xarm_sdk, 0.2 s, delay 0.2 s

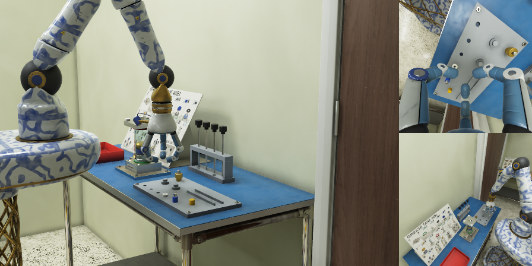R 372 -131 98, 1 2 -100, 100 0 1, 30, tips 0 -23 133, 20 11 132, -20 11 133. Base. Camera -327 -1491 472, 51 84 -19, 85 -52 0
arm.set_servo_cartesian([372.2, -131.0, 97.9, 179.4, -1.2, 90.0])
arm.set_gripper_position(176)
arm.move_thumb(0.0, -22.9, 132.8)
arm.move_index(19.5, 11.1, 132.4)
arm.move_middle(-20.1, 11.0, 132.9)
base.move(0.0, 0.0, 0.0)

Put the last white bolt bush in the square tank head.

arm.set_servo_cartesian([359.1, -170.8, 35.0, 179.5, -0.4, 90.8])
arm.set_gripper_position(178)
arm.move_thumb(0.0, -22.8, 132.8)
arm.move_index(19.6, 11.1, 132.3)
arm.move_middle(-20.4, 11.5, 132.8)
base.move(0.0, 0.1, 0.0)
